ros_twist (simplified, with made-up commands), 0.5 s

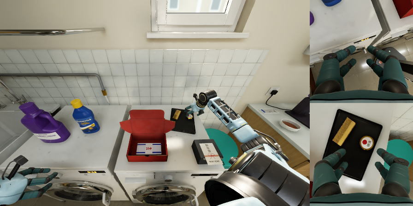R 468 -566 105, 37 -13 -92, -37 -93 -2, 70, tips 19 -43 131, 19 43 131, -19 43 131, -19 -43 131. L 461 240 150, 34 -41 -85, -77 -64 0, 25, tips 19 21 131, 19 -21 131, -19 -21 131, -19 21 131. Base. Camera 127 -46 622, 68 -41 -61, -51 -86 0

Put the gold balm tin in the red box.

right_twist: {linear: {x: 0.030, y: -0.038, z: -0.001}, angular: {x: -0.02, y: -0.01, z: -0.09}}
right_gripper: {position: 0.070}
right_thumb: {thumb_x: 0.000, thumb_y: 0.000, thumb_z: 0.000}
right_index: {index_x: 0.000, index_y: 0.000, index_z: 0.000}
right_middle: {middle_x: 0.000, middle_y: 0.000, middle_z: 0.000}
right_ring: {ring_x: 0.000, ring_y: 0.000, ring_z: 0.000}
left_twist: {linear: {x: 0.000, y: 0.000, z: 0.000}, angular: {x: 0.00, y: 0.00, z: 0.00}}
left_gripper: {position: 0.025}
left_thumb: {thumb_x: 0.000, thumb_y: 0.000, thumb_z: 0.000}
left_index: {index_x: 0.000, index_y: 0.000, index_z: 0.000}
left_middle: {middle_x: 0.000, middle_y: 0.000, middle_z: 0.000}
left_ring: {ring_x: 0.000, ring_y: 0.000, ring_z: 0.000}
cmd_vel: {linear: {x: 0.000, y: 0.000}, angular: {z: 0.000}}
